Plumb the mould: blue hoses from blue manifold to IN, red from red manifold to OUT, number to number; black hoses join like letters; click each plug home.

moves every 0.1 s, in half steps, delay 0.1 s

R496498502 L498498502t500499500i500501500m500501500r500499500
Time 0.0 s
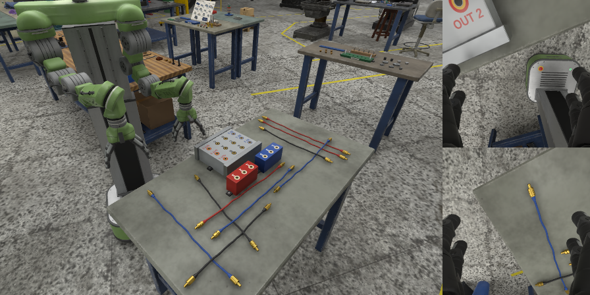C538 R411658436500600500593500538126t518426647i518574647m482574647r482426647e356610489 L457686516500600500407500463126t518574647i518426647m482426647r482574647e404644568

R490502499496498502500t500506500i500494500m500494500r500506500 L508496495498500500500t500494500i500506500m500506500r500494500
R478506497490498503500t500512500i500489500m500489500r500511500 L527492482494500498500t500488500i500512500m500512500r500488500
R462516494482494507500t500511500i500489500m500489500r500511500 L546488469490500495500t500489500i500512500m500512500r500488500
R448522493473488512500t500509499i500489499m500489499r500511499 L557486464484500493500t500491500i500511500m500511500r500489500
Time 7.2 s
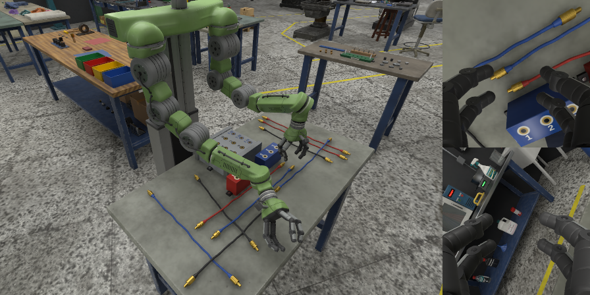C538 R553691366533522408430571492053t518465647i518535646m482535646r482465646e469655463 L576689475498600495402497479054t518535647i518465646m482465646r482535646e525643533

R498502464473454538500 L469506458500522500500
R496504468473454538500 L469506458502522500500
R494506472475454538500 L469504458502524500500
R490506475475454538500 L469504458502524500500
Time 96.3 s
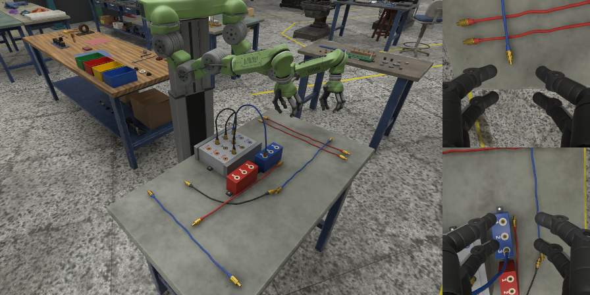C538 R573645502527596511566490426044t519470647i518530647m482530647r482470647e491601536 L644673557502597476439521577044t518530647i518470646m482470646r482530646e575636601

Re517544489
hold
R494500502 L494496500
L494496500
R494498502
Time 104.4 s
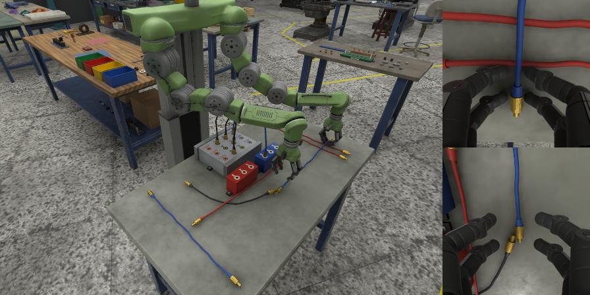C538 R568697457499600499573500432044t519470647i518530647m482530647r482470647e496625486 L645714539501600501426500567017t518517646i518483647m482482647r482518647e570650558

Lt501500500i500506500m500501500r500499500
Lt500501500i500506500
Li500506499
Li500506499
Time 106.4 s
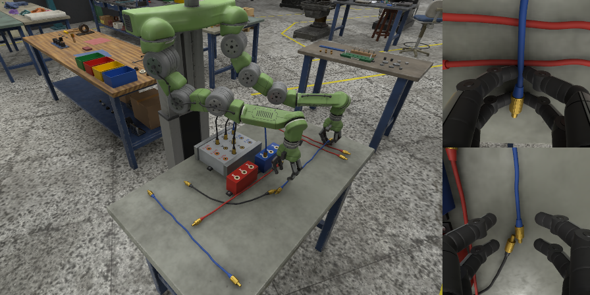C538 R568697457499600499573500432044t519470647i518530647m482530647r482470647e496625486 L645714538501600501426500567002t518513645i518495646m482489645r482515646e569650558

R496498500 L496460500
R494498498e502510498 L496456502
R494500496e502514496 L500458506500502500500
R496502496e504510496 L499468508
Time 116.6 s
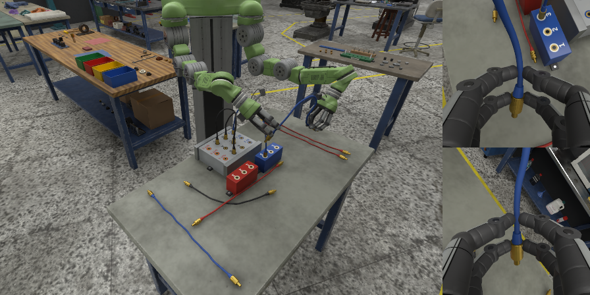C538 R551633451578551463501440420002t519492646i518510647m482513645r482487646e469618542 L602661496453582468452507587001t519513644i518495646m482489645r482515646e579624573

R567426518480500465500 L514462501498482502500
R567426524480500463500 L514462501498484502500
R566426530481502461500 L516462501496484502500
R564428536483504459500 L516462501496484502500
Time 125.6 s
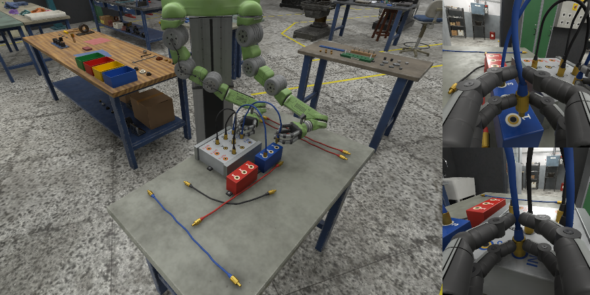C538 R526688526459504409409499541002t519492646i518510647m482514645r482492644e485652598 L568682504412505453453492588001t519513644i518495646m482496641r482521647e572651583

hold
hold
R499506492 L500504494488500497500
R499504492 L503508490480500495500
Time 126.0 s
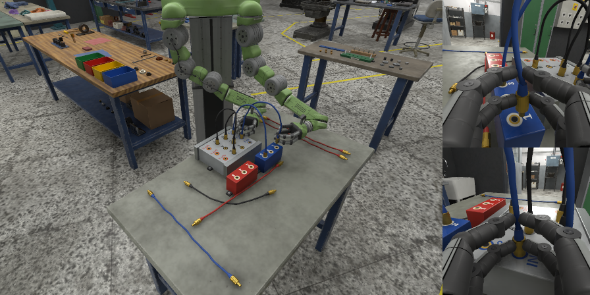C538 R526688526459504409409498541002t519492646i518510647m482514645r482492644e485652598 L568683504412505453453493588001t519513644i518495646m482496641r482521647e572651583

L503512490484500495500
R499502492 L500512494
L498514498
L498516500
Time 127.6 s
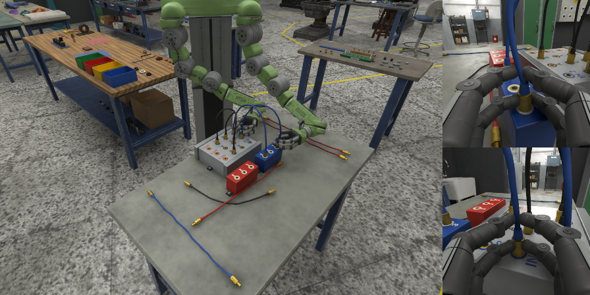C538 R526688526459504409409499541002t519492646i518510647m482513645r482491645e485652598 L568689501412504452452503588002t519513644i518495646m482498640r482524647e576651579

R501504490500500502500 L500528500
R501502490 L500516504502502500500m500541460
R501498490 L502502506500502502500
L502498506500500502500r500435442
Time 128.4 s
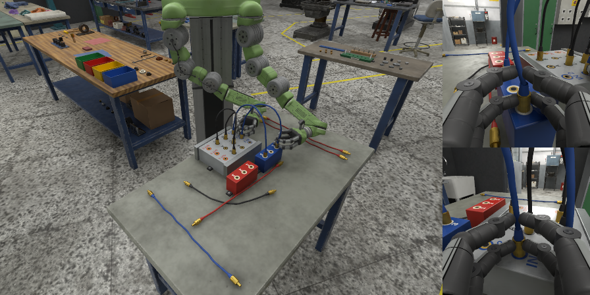C538 R526688526459505409409498541002t519492646i518510647m482514645r482492644e484653598 L568689502412502452452502588002t519513644i518495646m482498641r482523647e575652580

Rt500540468i500447449m500448456r500547457 Lt500463474i500549450m500539465r500439450
Rt500517488i500469479m500470483r500524484 L502494504t500483491i500526480m500516490r500460479
R500496496t500485500i500508498m500506500r500488501 L504494504t500511501i500487499m500482504r500497497
R502498500t500473500i500525499m500521501r500473502 L508494505t500522502i500470500m500469505r500513499
R509496515t500471501i500530500m500525502r500469503 L523494512t499526503i500466501m500466505r500516499
R520494533t500482501i500523502m500522502r500477502 L541492517t500517502i500475502m500476503r500517500
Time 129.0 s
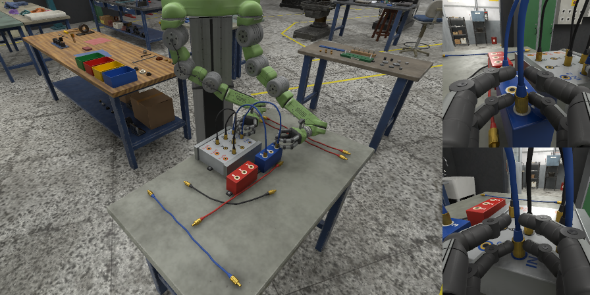C538 R527688526459504409409498541031t519474646i518521646m482524645r482478646e485652599 L569688503412502452452502588031t519527646i518480646m482478645r482526646e576651581

R531482546498496500500t500495500i500508500m500511500r500492500 L551478519498502496500t500504501i500491501m500492501r500507500
R539468543496492500500t500501500m500501500 L553458514497502492500t500499500r500501500
R546456525494486498500m500497500r500502500e507500512 L550434495493502488500t500498500i500502500m500502500r500498500
R552452503494480496500i500499500 L548418475489500483500r500498500
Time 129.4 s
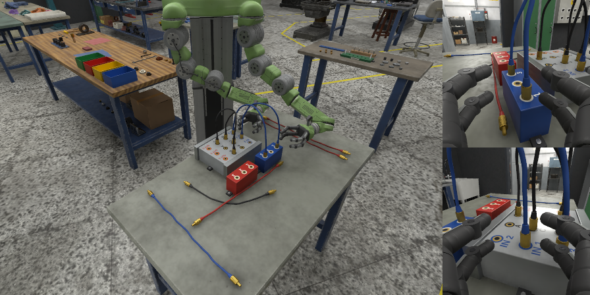C538 R535683534463502407407499537056t519464646i518536646m482538646r482464646e488651602 L581683505412505453453505588056t518536647i518464647m482464647r482537646e583645580

R553452489494478496500 L545408463487500479500
R555448486492476495500 L545404461487498479500
R553446485492476495500 L542404465487498479500r500499500
R551444487492476493500 L542402469489498477500
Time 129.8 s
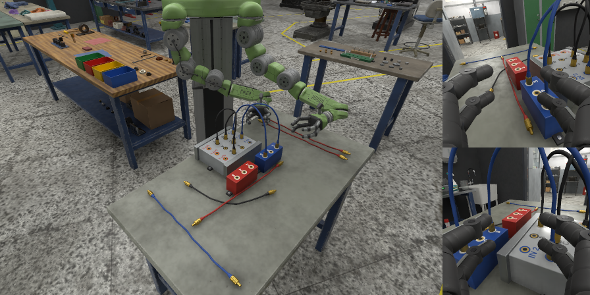C538 R547673532478499403403503522055t519464646i518535646m482535646r482465647e487650602 L591665498413513452454519587054t518535647i518465647m482464647r482536646e588636576

R549442485490476493500 L540398473490496475500
R547440483488474493500 L536396474488496475500
R543438479488474495500 L532398476490494473500
R542434477488472493500 L532396476490494471500
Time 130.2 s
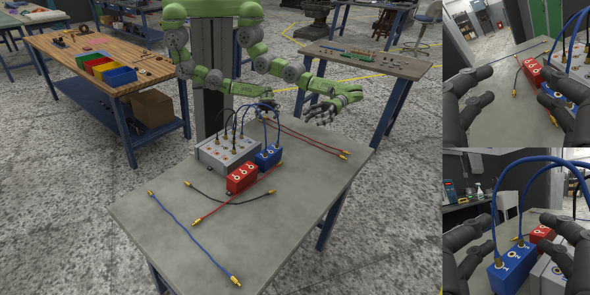C538 R557663529492494400401508507055t519464646i518535646m482535646r482465647e486650602 L599647492417522449457532584054t518535647i518465647m482464647r482535647e591627573

R542430475488472493500 L529396480490492471500
R538424472486470493500 L525394482490492469500
R534418470484470495500 L523392483492490467500
R528416468482468495500 L519392483492488465500
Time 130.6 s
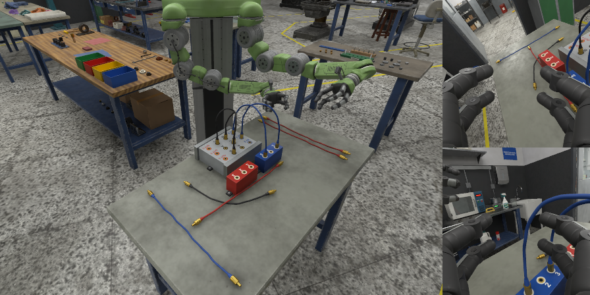C538 R567648523511486402402512487055t519464646i518535646m482535646r482465647e484649600 L606626487426535443461546580054t518535647i518465647m482464647r482535647e593616571

R521410461480466497500 L515392485492486463500
R513404457478464497500 L509392485495484460500
R501402454476462500500 L503394482495480460500
R487404451474462502500 L497402482495478458500
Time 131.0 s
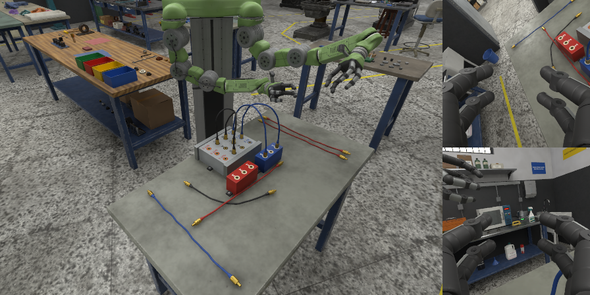C538 R573630515533473409408512463055t519464646i518535646m482535646r482465647e478650596 L610605483443550435468559574054t518535647i518465647m482464647r482535647e593605570

R467410448471462508500 L487414477495476458500
R451420447471462514500 L478424472497474460500
R433444446472464524500 L464446470498476464500
R419470447476468530500 L450466467500478466500
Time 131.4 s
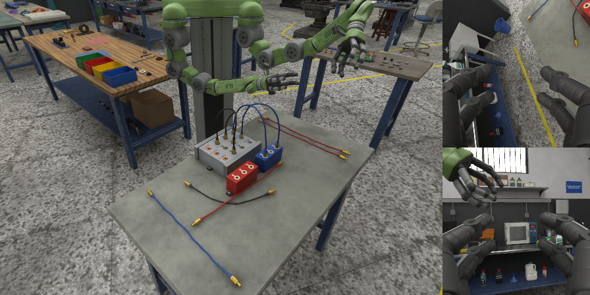C538 R569611505556460428421498439055t519465646i518535646m482535646r482465647e468651590 L610587477471561427475569568054t518535647i518465647m482464647r482535647e587598566

R409496450482474535500 L436490462500482470500
R405516456486480537500 L426508461502484474500
R404532462490486537500 L420526465505488480500
R414538468494490536500 L424530471505494484500
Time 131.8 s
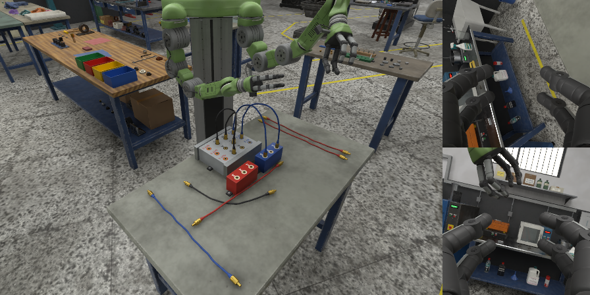C538 R552609494577468446437472428055t519465646i518535646m482535646r482465647e457655585 L599584469495566425482574565054t518535647i518465647m482464647r482535647e575602558

R445528482498494524500 L451522483
L480508497
hold
L502498504500500500500
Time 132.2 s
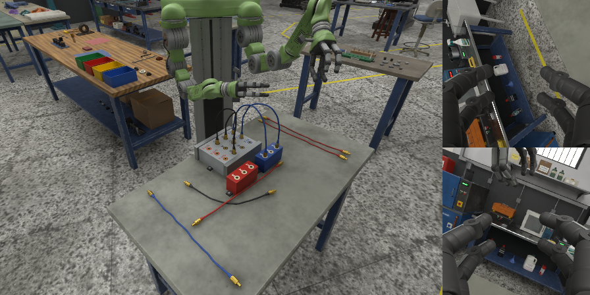C538 R540615489584480450446460425055t519465646i518535646m482535646r482465647e452656584 L588589464502567426485573566054t518535647i518465647m482464647r482535647e567606555

hold
R496498502 L496498502
hold
hold
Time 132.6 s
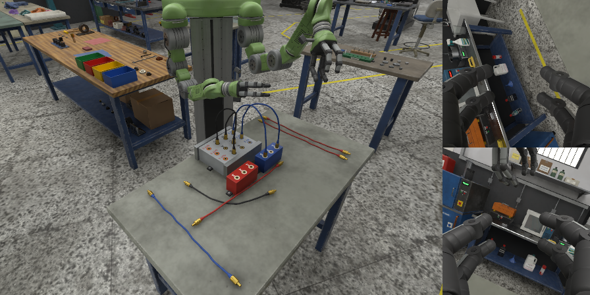C538 R541615490584480450446460425055t519465646i518535646m482535646r482465647e452656584 L589589464502568426485573567054t518535647i518465647m482464647r482535647e566606555

hold
R498498504 L497496508
L495494510
R496498502
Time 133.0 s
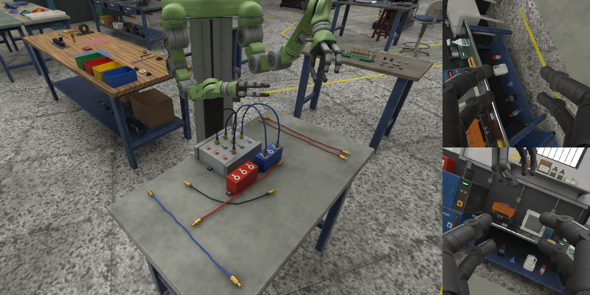C538 R541615490584480450446460425055t519465646i518535646m482535646r482465647e452656584 L588589465502567426485573567054t518535647i518465647m482464647r482535647e566606555

hold
hold
hold
R465524490501500512500 L463522488504498496500
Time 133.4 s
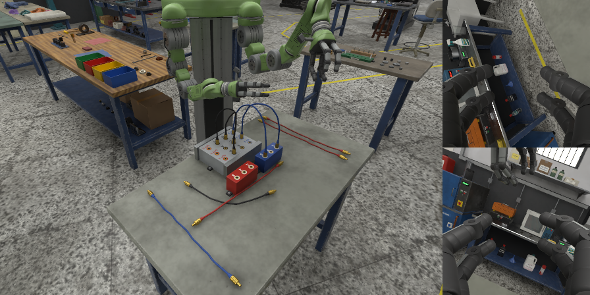C538 R540615489584480450446460425055t519465646i518535646m482535646r482465647e452656584 L588588465502567426485573567054t518535647i518465647m482464647r482535647e566606555

R431550479504500526500 L430546473507498490500
R408560474506500532500 L404558472509502489500
R405558478506500530500 L399556479507504488500
R411558482506500528500 L401556487507504490500
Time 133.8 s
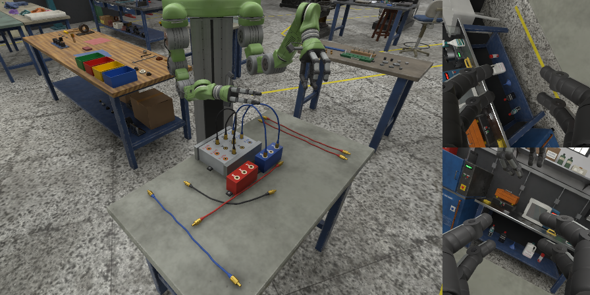C538 R530624486586494450453455425055t519465646i518535646m482535646r482465647e448656584 L577596461505570429488571569054t518535647i518465647m482464647r482535647e558611553

R417558489508502529500 L406558492509506491500
R418556491508502527500 L408558498509506491500
R418554493508502527500 L408558502509508493500
R420556495510504525500 L405560506509508493500
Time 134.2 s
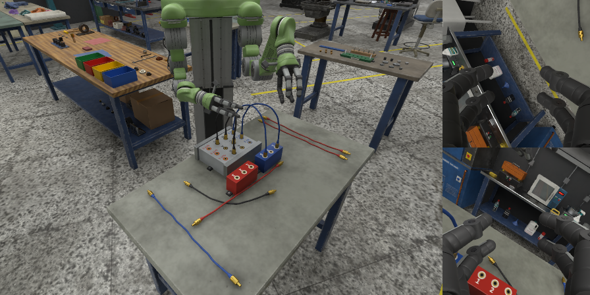C538 R511637482585513449462450422055t519465646i518535646m482535646r482465647e443655585 L557608458508574433496568574054t518535647i518465647m482464647r482535647e545619552

R420554497510504525500e492496501 L405560508509510493500e448540505
R420552499511504523500e486492501 L405560512509510493500
R422550503513504521500e486494501 L407560516509510493500
R426548505513504521500 L408560522509512491500
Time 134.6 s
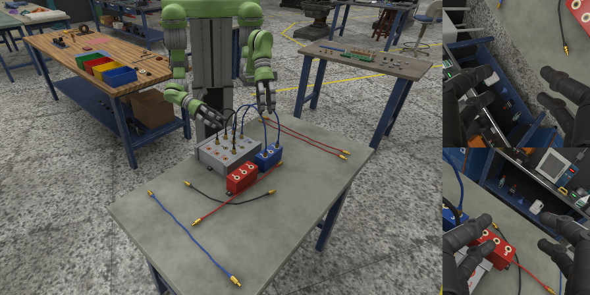C538 R492650481579533449469450419055t519465646i518535646m482535646r482465647e438654586 L535623460508577437505563578054t518535647i518465647m482464647r482535647e532629555

R427550509513504521500 L410562528509512491500
R427546511513506521500 L412558530507512492500
R427546513513506519500 L412560534509512493500
R429544513513504519500 L415558539509514493500
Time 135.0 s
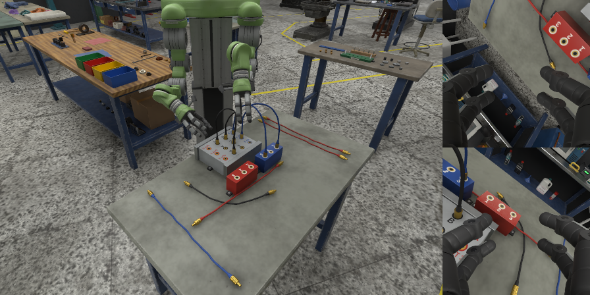C538 R478660482573547450473452416055t519465646i518535646m482535646r482465647e436654587 L519634464508580440515558580054t518535647i518465647m482464647r482535647e525634559

R431544515513504519500 L417558541509514491500
R431542519513504519500 L419560545507514490500
R432542522513504517500 L421560549507514492500
R434538524513504515500 L422560555507516492500
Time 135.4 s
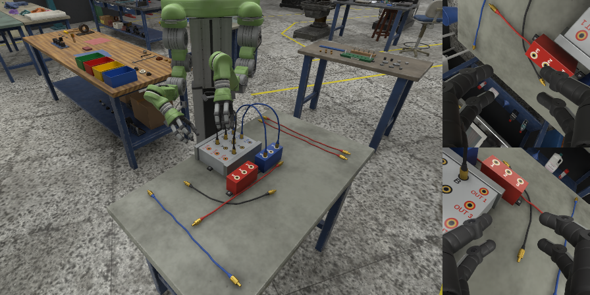C538 R463669485565560453476457413055t519465646i518535646m482535646r482465647e434653588 L501647472508583444526552581054t518535647i518465647m482464647r482535647e517640566

R436538524515506515500 L426558557509516491500
R436538526515506517500 L430560562509516491500
R436536528515504517500 L430558566507516490500
R438534532515504515500e494494498 L433558568507518490500e481534539
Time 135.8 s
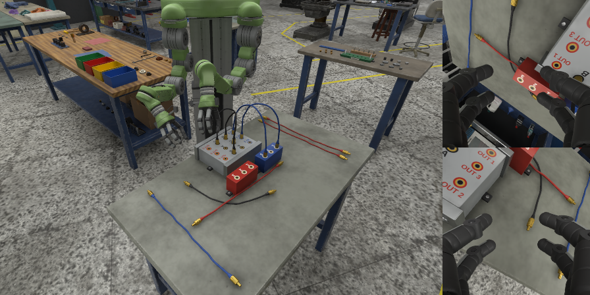C538 R447679490555572458478464409055t519465646i518535646m482535646r482465647e432653589 L483661485507585448540545580054t518535647i518465647m482464647r482535647e510648576

R442534532515504515500e492498501 L437556570507518490500e489518519
R442534534515504515500e496498500 L441558574507518490500e489530541
R442530534515502515500e492496501 L443556578505518492500
R441532540515502513500e492498503 L448558583507520492500
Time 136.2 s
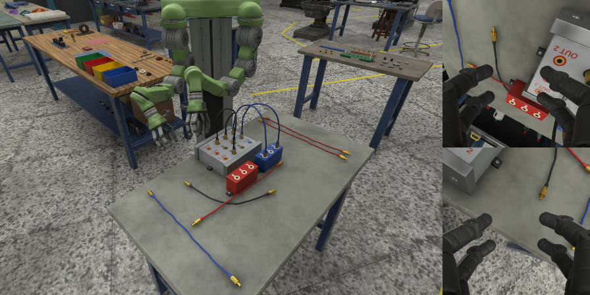C538 R434687497546581465479472407055t519465646i518535646m482535646r482465647e431652590 L469673500507587451553538575054t518535647i518465647m482464647r482535647e508655585

R443526538515504513500e494498504 L453550581507518490500
R449524539513504513500 L461542574505516490500
R458518533511502513500 L470530558502514494500
R477510521508500507500 L484516533500508498500
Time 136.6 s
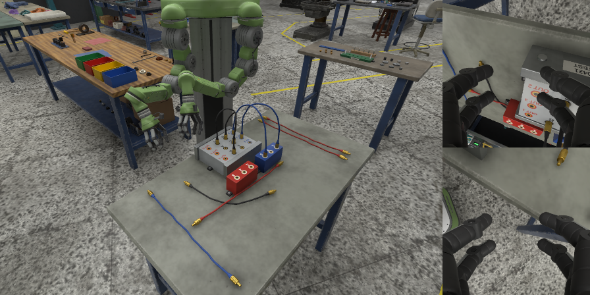C538 R423692504539587471479478405055t519465646i518535646m482535646r482465647e430652591 L461682514507588453564532570054t518535647i518465647m482464647r482535647e507658592

R493502508 L495506514
hold
R502498502500500502500
hold
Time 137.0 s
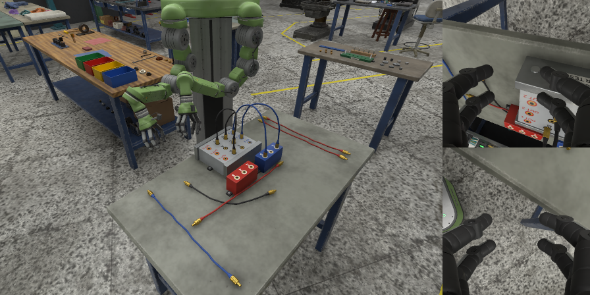C538 R419694506537589474479481404055t519465646i518535646m482535646r482465647e429652591 L458685518506588453566532568054t518535647i518465647m482464647r482535647e508659594

hold
R502498502
hold
R504500500 L504498500
R508500501 L508498501
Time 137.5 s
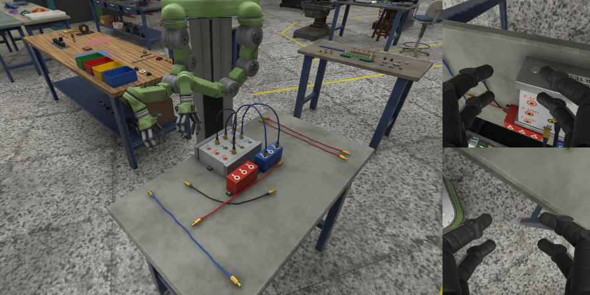C538 R419694506536590474480481404055t519465646i518535646m482535646r482465647e429652591 L458685518506588453566532568054t518535647i518465647m482464647r482535647e508659594

hold
hold
hold
B500499501
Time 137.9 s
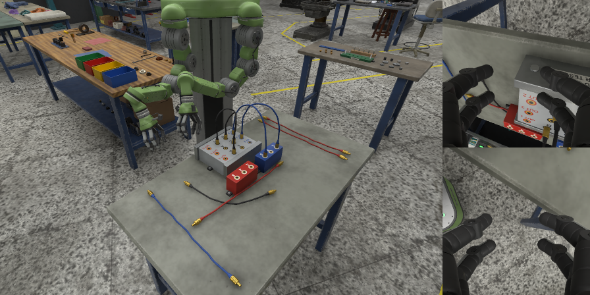C538 R420694506536590474480481404055t519465646i518535646m482535646r482465647e430652591 L459685517506588453566532568054t518535647i518465647m482464647r482535647e508659595

B501495505
L502500502 B504489513
B506481521
R498502500 B508475529
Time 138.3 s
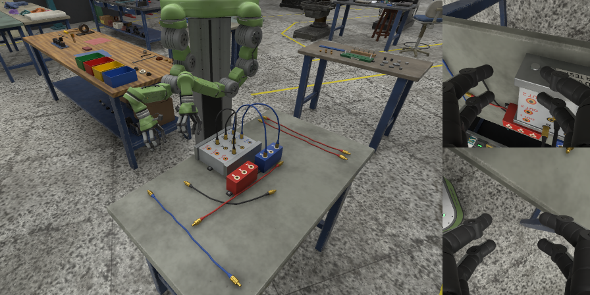C538 R421693504536590475482480404055t519465646i518535646m482535646r482465647e428652589 L460684516507588453565532569054t518535647i518465647m482464647r482535647e507659594

B510468535
B513463542
B515457549
B517452555
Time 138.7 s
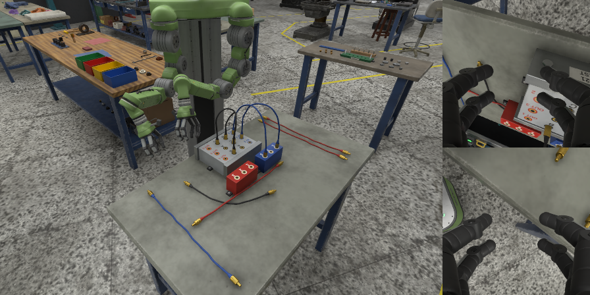C538 R422694491539590479492480402055t519465646i518535646m482535646r482465647e421652579 L459685508513588454557532576054t518535647i518465647m482464647r482535647e499659591

B518448559
B519445563
B521442567
B522439570
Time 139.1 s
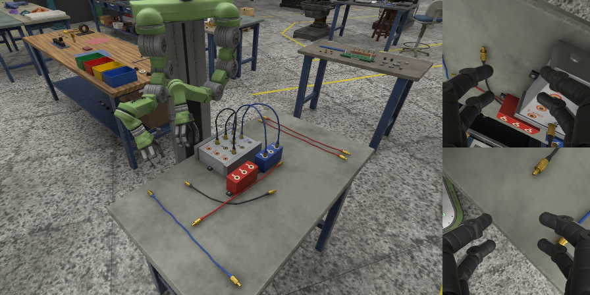C538 R427694472542590486509481402055t519465646i518535646m482535646r482465647e411652559 L460685495520588457543532585054t518535647i518465647m482464647r482535647e486659584

B523438571
B523438572
B523438572
B522438572
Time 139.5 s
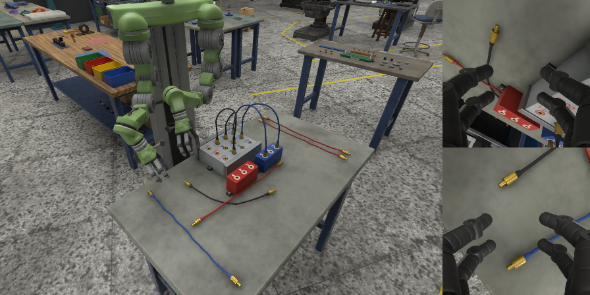C538 R437694450544590495529481406055t519465646i518535646m482535646r482465647e404652532 L465685479529588462524532592054t518535647i518465647m482464647r482535647e472659572

B522439570
B521442567
B520445563
B518449558
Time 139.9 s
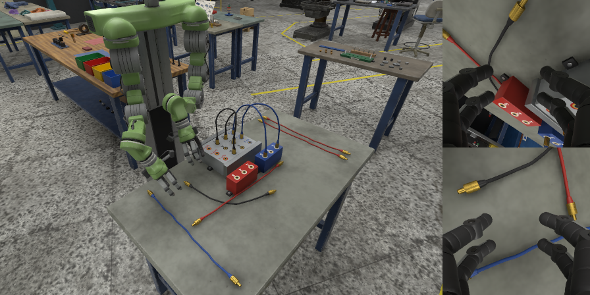C538 R451694432544590504547481414055t519465646i518535646m482535646r482465647e403652506 L473685466536588469506532595054t518535647i518465647m482464647r482535647e461659558

B516453553
B514458548
B512463542
B510469535
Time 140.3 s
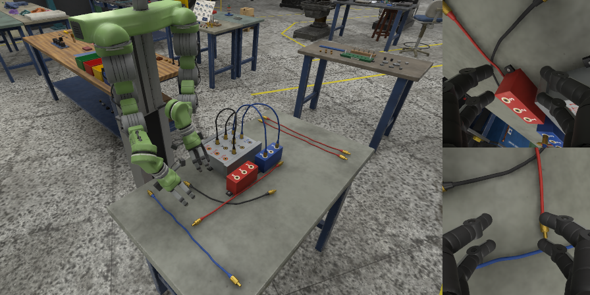C538 R464694420543590511560481422055t519465646i518535646m482535646r482465647e405652485 L481685457540588474491532594054t518535647i518465647m482464647r482535647e455659546

B508476528
B506482521
B504489513
hold
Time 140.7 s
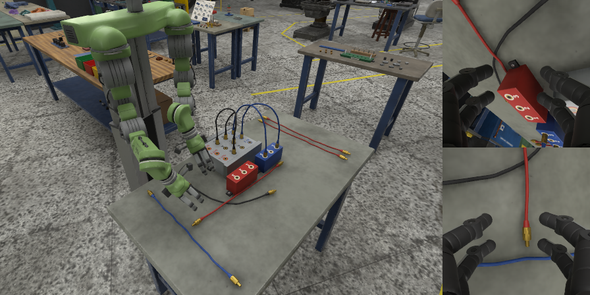C538 R472694415542590514566481427055t519465646i518535646m482535646r482465647e408652473 L485685453542588478484532594054t518535647i518465647m482464647r482535647e452659539

hold
hold
hold
hold
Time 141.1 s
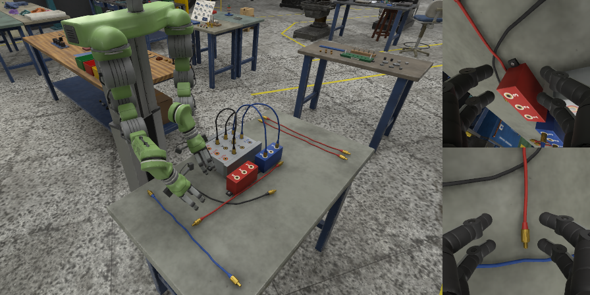C538 R472694416542590514566480427055t519465646i518535646m482535646r482465647e408652473 L485685454542588477484532593054t518535647i518465647m482464647r482535647e452659539

hold
hold
hold
hold
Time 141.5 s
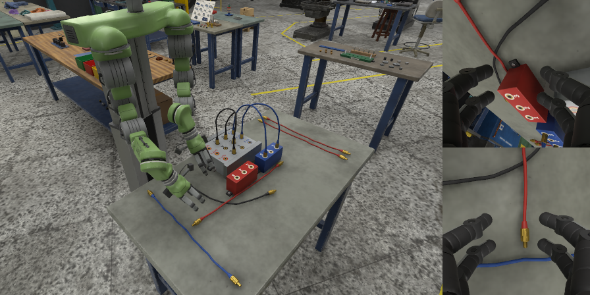C538 R472694415542590514566481427055t519465646i518535646m482535646r482465647e408652473 L485685453542588478484532594054t518535647i518465647m482464647r482535647e452659538

R508496501497502510500 L510502501505500508500
R516496495495504520500 L522508495511500519500
R525500490492504532500 L535512490518500527500
R529506490492504538500 L543516491522500534500
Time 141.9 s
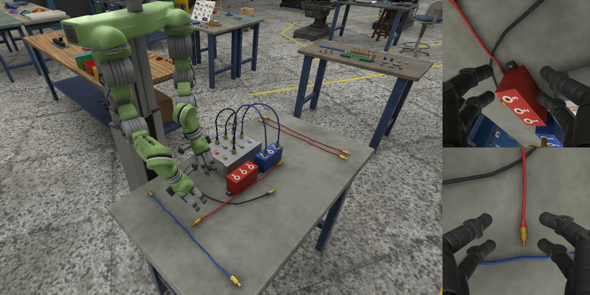C538 R473694414534593511566485426055t519465646i518535646m482535646r482465647e410651471 L488686453535592482481525595054t518535647i518465647m482464647r482535647e454657536

R533502490487506541500 L545514493522500537500
R531500492485506539500 L540512499520500537500
R524502496488506531500 L532508502514502531500
R514510499490504523500 L524506504509502523500
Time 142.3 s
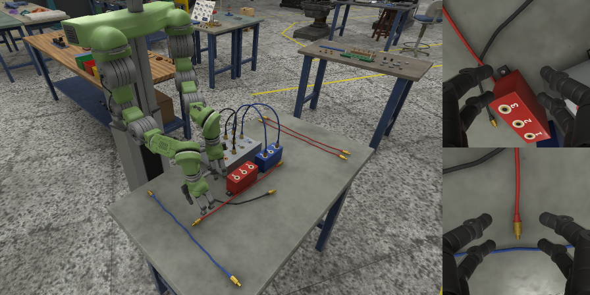C538 R479695411506600502566497425055t519465646i518535646m482535646r482465647e421646466 L496690451509600497478505597054t518535647i518465647m482464647r482535647e464647525

R506508500 L512502505505502512500
hold
hold
hold
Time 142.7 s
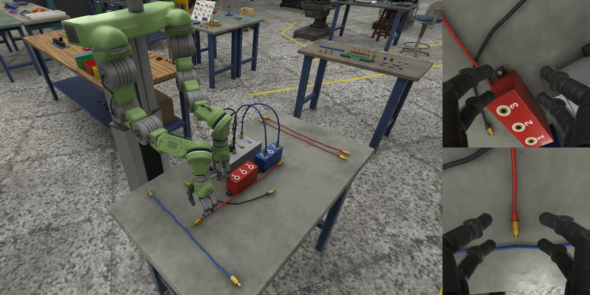C538 R481697411499600499565500424055t519465646i518535646m482535646r482465647e426645464 L498690452501600501479500598054t518535647i518465647m482464647r482535647e469643522

R498516504t500503500i500498500m500497500r500503500
R498536504498498500500t500508500i500492500m500492500r500508500
R496552504498494502500t500512500i500488500m500488500r500512500
R496554504500494500500t500512500i500488500m500488500r500512500
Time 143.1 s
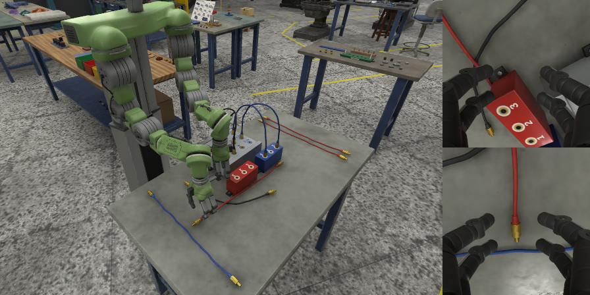C538 R480703411499600498566500425042t519472647i518529646m482529647r482471647e425648465 L498691452502600500479500598054t518535647i518465647m482464647r482535647e469643522

R496550504500496500500t500506499i500492498m500491498r500509498
R496542504t500521492i500470488m500470487r500530487
R500534504t500501500i500499500m500498500r500502500
R500526504t500514495i500482493m500481493r500519493
